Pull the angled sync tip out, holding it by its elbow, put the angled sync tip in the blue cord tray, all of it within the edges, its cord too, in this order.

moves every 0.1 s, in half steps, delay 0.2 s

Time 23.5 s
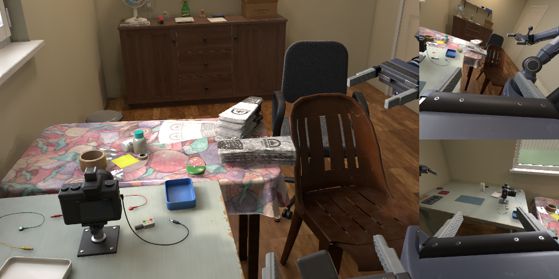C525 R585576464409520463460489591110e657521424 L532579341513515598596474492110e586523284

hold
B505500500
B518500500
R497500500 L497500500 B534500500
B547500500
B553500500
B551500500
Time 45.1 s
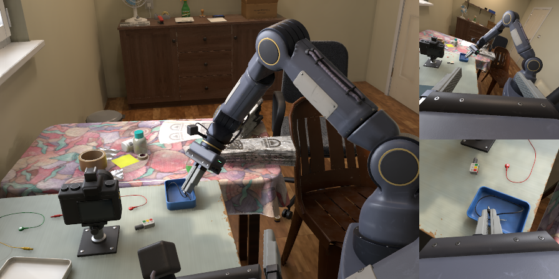C525 R479653486448575460439500580005e538549468 L502579344512515598596474492110e557523288

hold
hold
R503498500500500500511
hold
hold
hold
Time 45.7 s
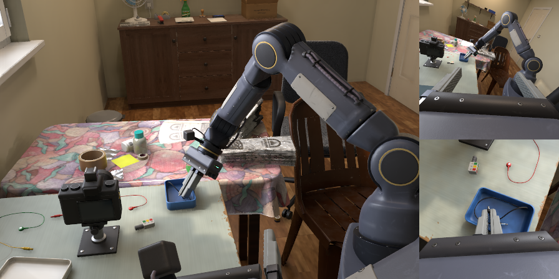C525 R477655485448576460439500580005e537551468 L502579344512515598596474492110e557523288

R501494501
R507478504
R513458509501500501504
R528436517
R538426527500500500512
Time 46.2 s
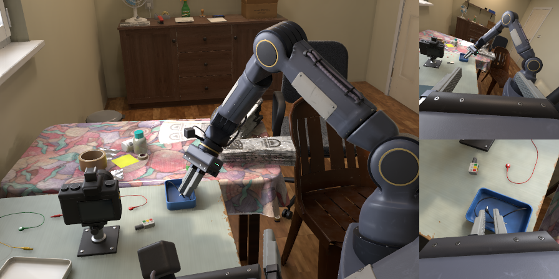C525 R478653486448576460439500580020e538550468 L502579344512515598596474492110e557523288

R547422535
R548428533499500499512
R542440531
R533454523
R519476512
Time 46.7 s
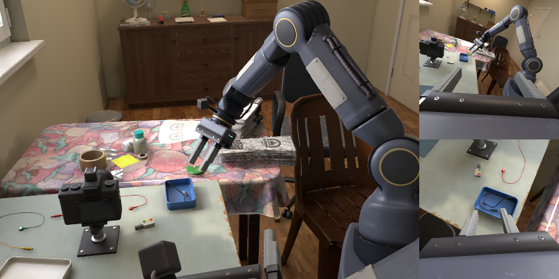C525 R488635493448576461440500580044e548539466 L502579344512515598596474492110e557523288

hold
hold
hold
hold
hold
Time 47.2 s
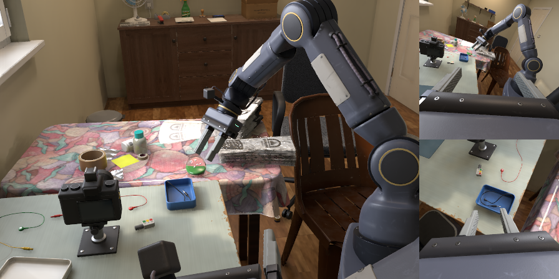C525 R491631496448576461440500580044e551536466 L502579344512515598596474492110e557523288

hold
hold
hold
hold
hold
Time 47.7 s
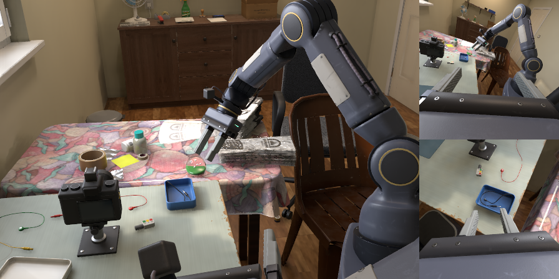C525 R491631496448576460440500580044e551536466 L502579344512515598596474492110e557523288

done
